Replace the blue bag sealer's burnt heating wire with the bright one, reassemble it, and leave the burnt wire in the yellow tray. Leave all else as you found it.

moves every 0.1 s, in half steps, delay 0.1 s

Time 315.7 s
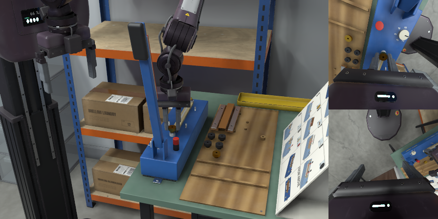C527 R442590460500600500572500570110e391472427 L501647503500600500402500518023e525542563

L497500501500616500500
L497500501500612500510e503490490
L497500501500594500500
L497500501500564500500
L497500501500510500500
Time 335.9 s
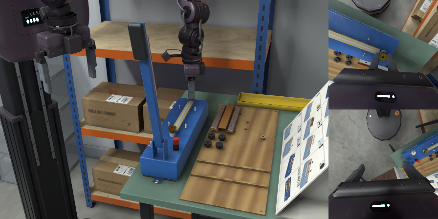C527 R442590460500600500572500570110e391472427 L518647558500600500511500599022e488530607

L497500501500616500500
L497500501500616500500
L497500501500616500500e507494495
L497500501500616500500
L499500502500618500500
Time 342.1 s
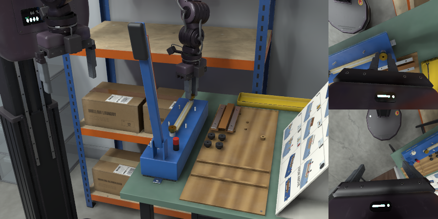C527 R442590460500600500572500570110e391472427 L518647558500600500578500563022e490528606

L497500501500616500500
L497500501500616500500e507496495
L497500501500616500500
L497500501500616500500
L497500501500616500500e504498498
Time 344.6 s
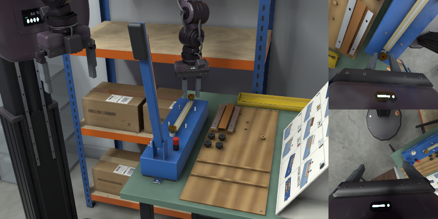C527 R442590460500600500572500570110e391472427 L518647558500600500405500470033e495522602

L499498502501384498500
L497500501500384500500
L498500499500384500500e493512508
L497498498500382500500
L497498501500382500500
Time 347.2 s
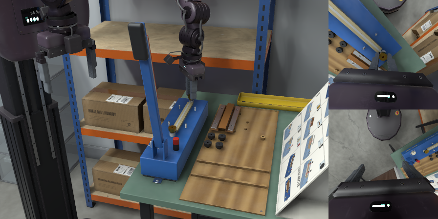C527 R442590460500600500572500570110e391472427 L518647558499600500463500593022e488531607

L497498501500600500500
L497498501500614500500
L497498501500614500500
L497498501500616500500e506496497
L497498501500616500500
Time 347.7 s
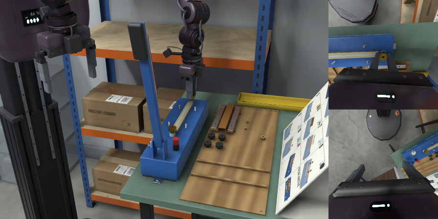C527 R442590460500600500572500570110e390472427 L518647558500600500552500585022e490529606

L497498501500616500500
L497498501500616500500
L497498501500616500500e504496498
L497498501500616500500
L497498501500616500500
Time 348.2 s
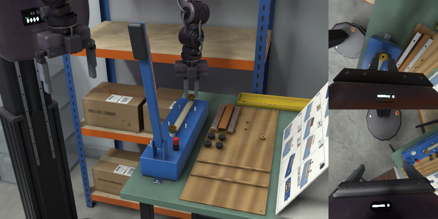C527 R442590460500600500572500570110e391472427 L518647558500600500599500490022e491527605

L497498501500616500500
L497498501500616500500e505498496
L497498501500616500500
L497498501500616500500
L497498501500616500500
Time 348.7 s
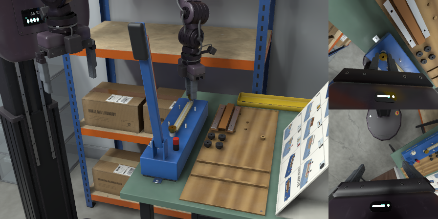C527 R442590460500600500572500570110e391472427 L518647558500600500534500406022e492525604

L497498501500618500500e504498498
L497498501500618500500
L497498501500616500500
L497498501500616500500
L497498501500616500500e505498496
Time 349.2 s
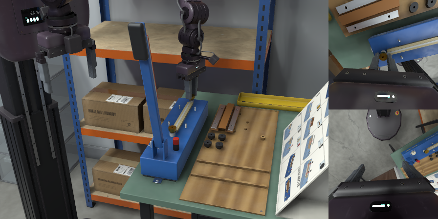C527 R442590460500600500572500570110e391472427 L518648558500600500430500429022e494523603

L497498501500616500500
L497498501500616500500
L497498501500612500511
L497498501500594500500e504502498
L497498501500564500500
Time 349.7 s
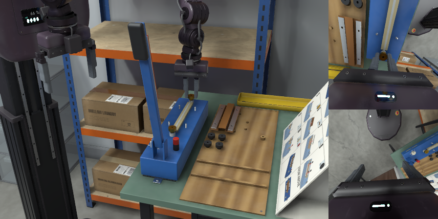C527 R442590460500600500572500570110e391472427 L518648558500600500404500529022e495521601

L497498501500510500500
L497498501500458500500
L498498499500418500500
L498498499500394500500
L497500501500386500500e495512504
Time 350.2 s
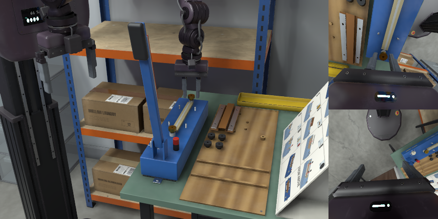C527 R442590461500600500572500570110e391472427 L518647558500600499400500503033e495521602

L497500501500382500500
L498498499501382498500
L496498500500384500500
L496498500500384500500e493508508
L497498501500384500500
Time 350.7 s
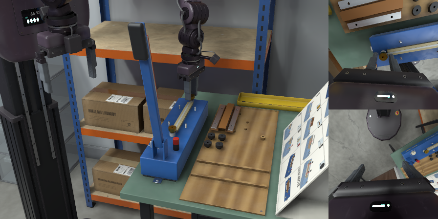C527 R442590460500600500572500570110e390472427 L518648558500600500454500411033e494523603

L498498499500384500500
L497498501500384500500
L497498501500384500500e495512504
L497498501500384500500
L498498499500384500500
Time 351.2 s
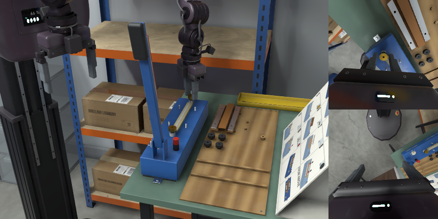C527 R442590460500600500572500570110e391472427 L518648558500600500561500420033e492525604

L497498501500384500500
L498498499500384500500e495512504
L497498501502384501500
L497498501500384500500
L497500501500384500500e495510504
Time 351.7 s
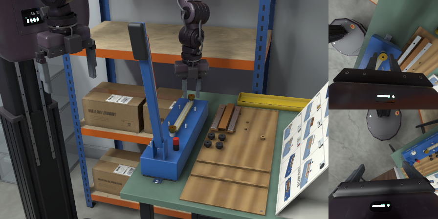C527 R442590460500600500572500570110e391472427 L518647558500600500598500520033e491527605

L497498501500384500500
L498498499500386500500
L497498498500384500500e495512504
L498498499500384500480
L497498501500384500500
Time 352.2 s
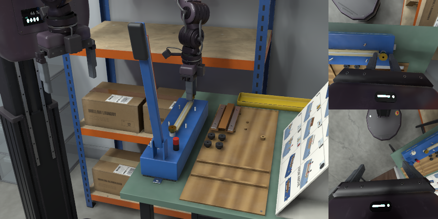C527 R442590460500600500572500570110e391472427 L518647558500600500524500597033e489530607

L497500501500392500500e493510505
L498498499500434500500
L497498501500478500500
hold
hold
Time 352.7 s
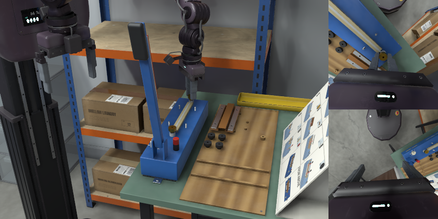C527 R442590460500600500572500570110e391472427 L518648558500600500462500593023e488531607

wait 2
L497498501500550500500
L497498501500600500500
L497498501500614500500
L497498501500614500500e507496495
L497498501500616500500
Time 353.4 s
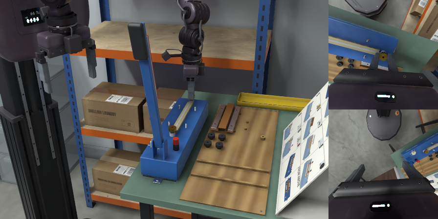C527 R442590460500600500572500570110e391472427 L518648558500600500521500598023e489529606

L497498501500616500500
L497498501500616500500e507496495
L497498501500616500500
L497498501500616500500
L497498501500616500500
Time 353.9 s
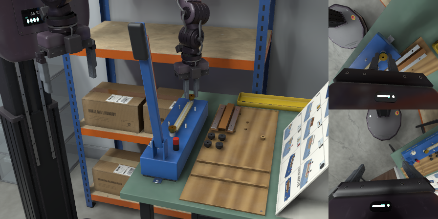C527 R442590460500600500572500570110e391472427 L518648558500600500597500523023e491527606

L497498501500618500500e504496498
L497498501500618500500
L497498501500616500500
L497498501500616500500
L497498501500616500500e504498498
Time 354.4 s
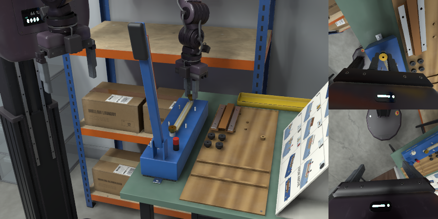C527 R442590461500600500572500570110e391472427 L518648558500600500563500422023e492525604

L497498501500616500500
L497498501500616500500
L497498501500616500500
L497498501500616500500e504498498
L497498501500616500500
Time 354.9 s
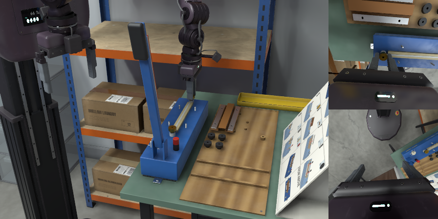C527 R442590460500600500572500570110e391472427 L518648558500600500457500410023e494523603

L497498501500616500500
L497498501500616500500
L497498501500616500500e504498498
L497498501500612500510
L497498501500594500500
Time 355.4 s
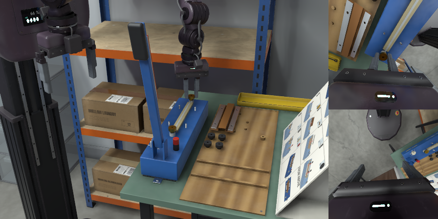C527 R442590460500600500572500570110e391472427 L518648558500600500400500499023e495522602

L497498501500564500500
L497498501500510500500
L497498501500458500500
L497498501500418500500
L497498501500394500500e494510506
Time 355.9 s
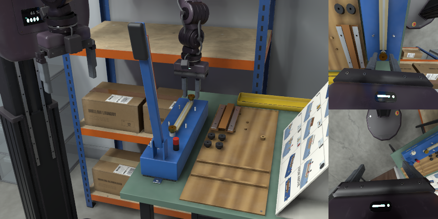C527 R442590461500600500572500570110e391472427 L518648558500600500405500531033e495521601

L498498499500384500500
L498498499500384500500
L497500501500384500500
L497500501501384498500e494512506
L497498501501384498500
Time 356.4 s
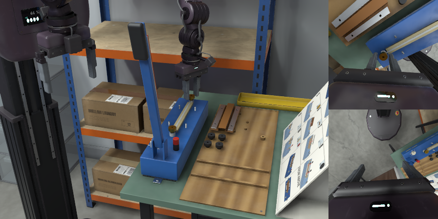C527 R442590460500600500572500570110e391472427 L518648558500600500428500431033e494523602

L497496498500384500500
L496498500500384500500
L497500501500384500500e494512506
L498498499500384500500
L498498499500384500500
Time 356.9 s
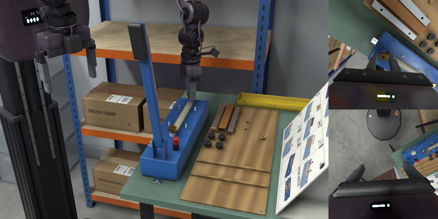C527 R442590460500600500572500570110e391472427 L518648558500600500531500405033e492525604

L496498502500384500500
L497498501500384500500
L498498499500384500500e495512504
L497498501500384500500
L497498501500384500500
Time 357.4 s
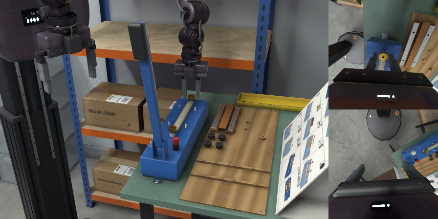C527 R442590460500600500572500570110e391472427 L518648558500600500599500486033e491527605

L497498501500384500500e495512504
L497500501500384500500
L498500499500384500500
L497498498500384500500
L497498498500384500480e496512502
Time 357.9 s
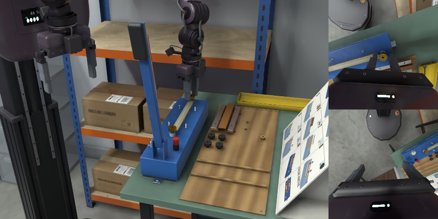C527 R442590461500600500572500570110e391472427 L518648558500600500555500583033e490529606

L497498501500384500500
L497498501500392500500e493512505
L497498501500434500500
L498498499500478500500
L497498501
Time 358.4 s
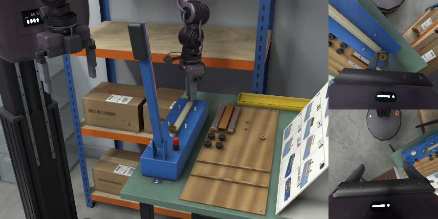C527 R442590461500600500572500570110e390472427 L518648558500600500464500593024e488531607

hold
hold
hold
L497498501500550500500
L497498501500600500500
L497498501500612500500e506494497
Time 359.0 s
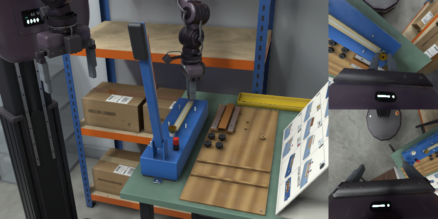C527 R442590460500600500572500570110e390472427 L518648558500600500488500599023e488531607

L497498501500610500500
L497498501500610500500
L497498501500612500500
L497498501500610500500e504496498
L497498501500610500500
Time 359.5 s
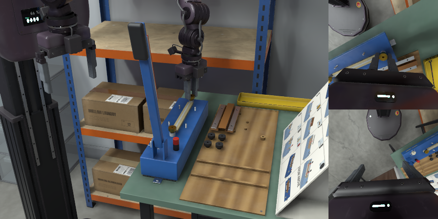C527 R442590460500600500572500570110e391472427 L518648558500600500582500558023e490528606

L497498501500610500500
L497498501500610500500
L497498501500610500500e504496498
L497498501500610500500
L497498501500610500500
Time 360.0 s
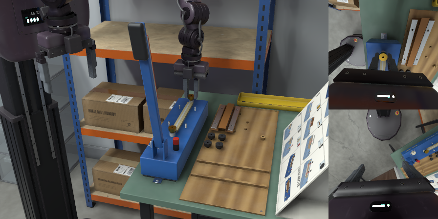C527 R442590460500600500572500570110e391472427 L518648558500600500590500457023e491526605

L497498501500610500500
L497498501500610500500e504498498
L497498501500610500500
L497498501500610500500
L497498501500610500500
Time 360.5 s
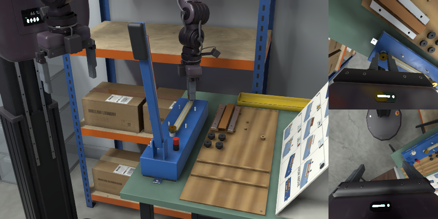C527 R442590460500600500572500570110e391472427 L518648558500600500506500400023e493525604

L497498501500612500500e504498498
L497498501500612500500
L497498501500612500500
L497498501500608500500
L497498501500584500500
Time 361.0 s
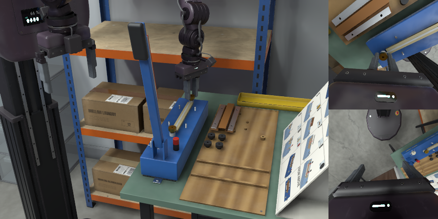C527 R442590460500600500572500570110e391472427 L518648558500600500416500446024e494523602

L498498499498556499500
L498498499498530499500
Le499504502
hold
hold
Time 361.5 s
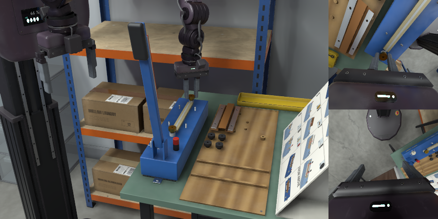C527 R442590460500600500572500570110e391472427 L518648558500600500402500478023e495522602

L497498501500502500511
hold
hold
hold
hold
hold
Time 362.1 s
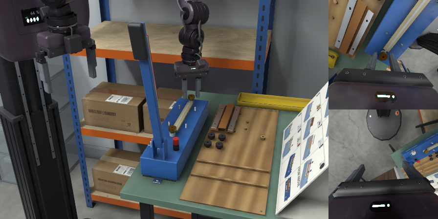C527 R442590460500600500572500570110e391472427 L518648558500600500402500479034e495522602

L498480499501490498500
L503462499501474498500
L519464495500442500500
L537474492500410500500e501518503
L554486487500398500500
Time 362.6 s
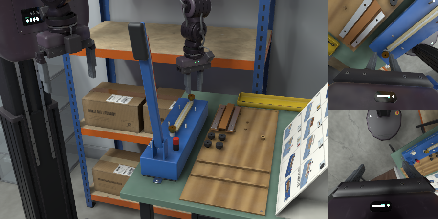C527 R441590460500600500572500570110e391472427 L522641557500600500414500448034e492520603

L564496486500396500500
L568500486500396500500
L566500485500394500500
L564500486500394500500
L556506486500396500500
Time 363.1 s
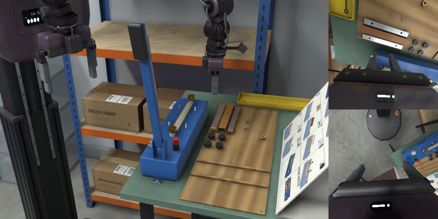C527 R442590460500600500572500570110e391472427 L540641554500600500499500400034e499528600

L543522490501396498500
L526538494501394498500
L513552498500396500500
L503558499500404500500
L497552501501430498500
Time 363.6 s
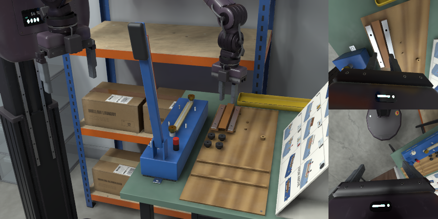C527 R442590460500600500572500570110e390472427 L550651552499600500584500445034e507535594

L496536500501462498500
L495518501500484500500
hold
hold
hold
L498510499
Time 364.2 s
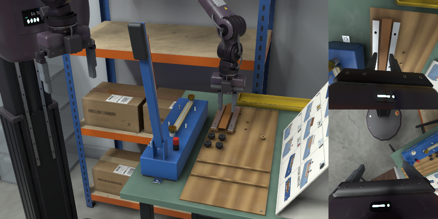C527 R442590460500600500572500570110e390472427 L549658552499600500595501469034e510539591

L498524499
L497526501
L497520501
hold
L496500500
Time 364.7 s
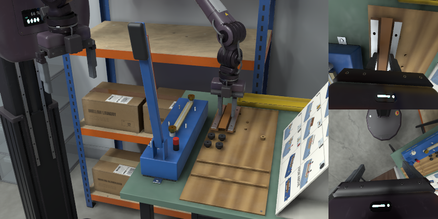C527 R442590460500600500572500570110e390472427 L549664552499600500595501469034e511541589

L497498501501500498479
hold
hold
hold
hold
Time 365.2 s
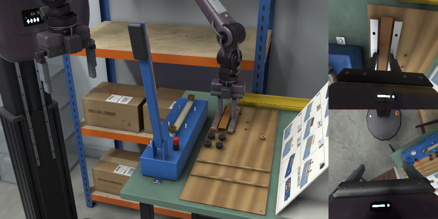C527 R442590460500600500572500570110e390472427 L549664552500600500595500469034e511541588

hold
hold
hold
L497482501
L497464501
L497444501
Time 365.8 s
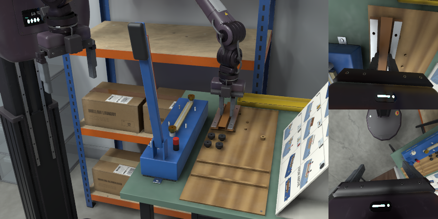C527 R442590460500600500572500570110e390472427 L549662552500600500595500469024e511541589

L494428499
L478416490
L457416478e471476530
L431446464e475486523
L408480451e490496510
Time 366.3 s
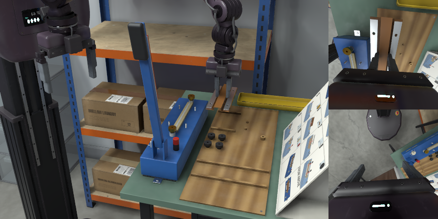C527 R442590461500600500572500570110e390472427 L543642548501600500595499469024e504533596

L399496446
L401498447499498502500
L402500450
L410500452
L436512467
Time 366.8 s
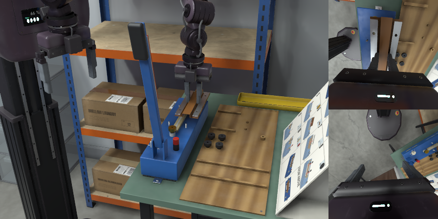C527 R442590460500600500572500570110e391472427 L516641534500600500595500470024e504533597

L464526482
L485526494
L496518500
L497508501
hold
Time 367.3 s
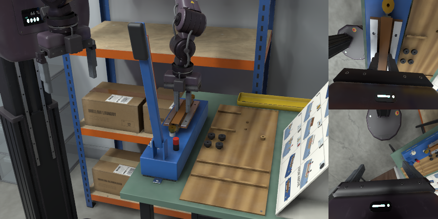C527 R442590461500600500572500570110e391472427 L510647531499600500595501470024e508536593

hold
hold
L498498499
hold
hold
hold
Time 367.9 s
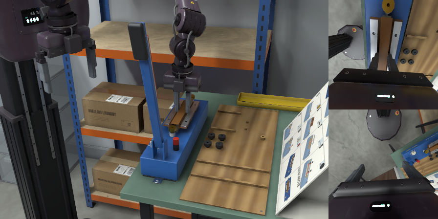C527 R442590460500600500572500570110e391472427 L510647531500600500595500470024e508537593

L498500499500502500500
L498504499
L497506501
L497508501
L497510501
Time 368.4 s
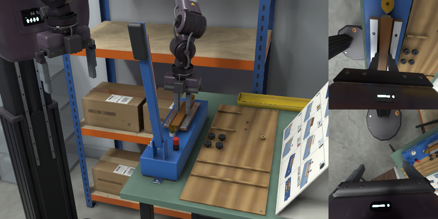C527 R442590460500600500572500570110e391472427 L510648530499600500595501469024e508537592

L497510501
L498508499
L498506499
hold
hold
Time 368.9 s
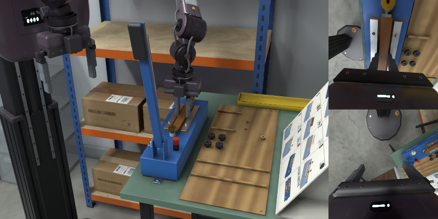C527 R442590460500600500572500570110e391472427 L510651530500600500595500469024e509538591

L497500501500500500510
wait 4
L497498501
hold
hold
L497476501501508498500
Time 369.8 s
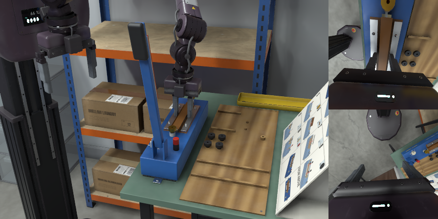C527 R442590460500600500572500570110e391472427 L510651531499600500595501469034e509538591

L504454498501520498500
L529450487500550500500
L558458476500578500500
L584474468500590500500
L598494462500592500500
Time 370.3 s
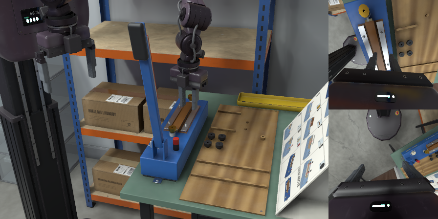C527 R441590461500600500572500570110e391472427 L517642528500600500577500437034e509537592

L597514461500594500500
L582534467500596500500
L550558478498594499500e529528450
L519576490499582497500
L505566499499556497500
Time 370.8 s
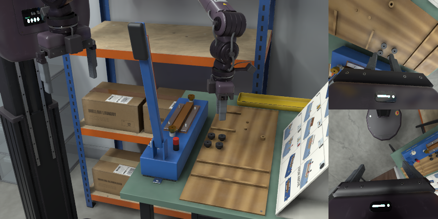C527 R442590460500600500572500570110e391472427 L540649519499600500498500400034e517544580

L498548503501530498500
L496524502499512497500
hold
L497498501500500500500
hold
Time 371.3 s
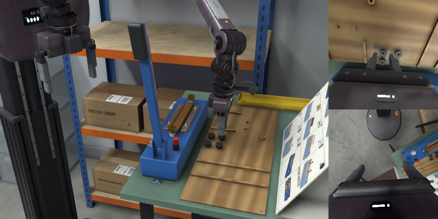C527 R442590460500600500572500570110e391472427 L541660518500600500470500405034e519548576

hold
L497510501
L497524501
L497526501
L497520501
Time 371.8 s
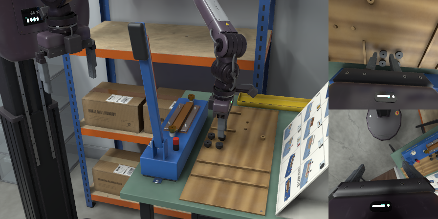C527 R442590460500600500572500570110e391472427 L541663519500600500470500405034e519549574

L498510499
hold
L496498500
L496498500500500500479
L497498501
